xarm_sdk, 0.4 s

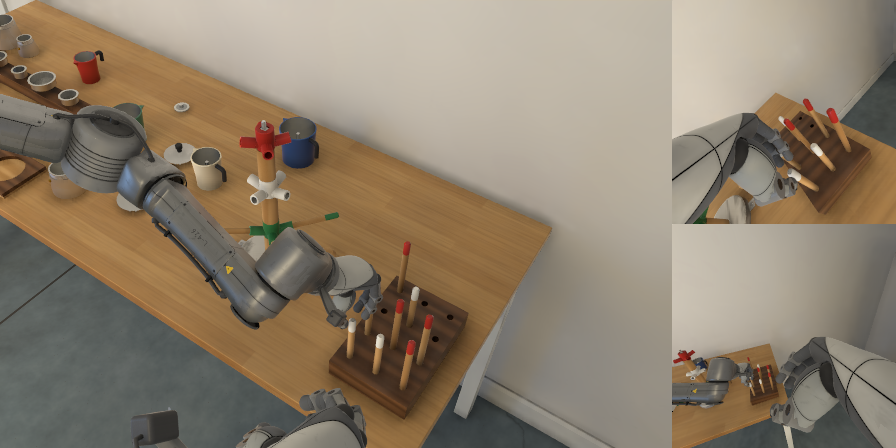R 465 -400 488, 5 64 -77, 100 -9 0, 30, tips 15 28 134, 25 73 136, 7 74 135, -11 43 72. L 701 -131 167, 0 0 -100, -98 -22 0, 23, tips 15 -31 134, 26 -70 135, 7 -70 135, -11 -44 71. Base. Camera 364 -648 1026, 35 60 -72, 88 -47 3
right.set_servo_cartesian([465.1, -400.4, 488.1, -179.6, -40.0, 84.8])
right.set_gripper_position(245)
right.move_thumb(14.8, 27.7, 133.9)
right.move_index(25.5, 73.5, 135.5)
right.move_middle(7.3, 74.1, 135.3)
right.move_ring(-10.6, 43.0, 71.6)
left.set_servo_cartesian([701.0, -131.0, 167.5, 180.0, 0.2, -77.2])
left.set_gripper_position(189)
left.move_thumb(15.3, -30.5, 133.8)
left.move_index(25.9, -69.9, 135.3)
left.move_middle(6.9, -69.6, 134.8)
left.move_ring(-11.0, -43.5, 71.1)
base.move(0.0, 0.0, 0.0)

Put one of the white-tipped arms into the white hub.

right.set_servo_cartesian([465.3, -400.4, 488.0, -179.6, -40.1, 84.8])
left.set_servo_cartesian([700.8, -131.0, 127.9, 180.0, 0.1, -77.2])
left.set_gripper_position(102)
left.move_thumb(15.5, -34.8, 133.8)
left.move_index(25.9, -62.2, 135.4)
left.move_middle(6.9, -62.9, 135.1)
left.move_ring(-11.0, -43.5, 70.4)
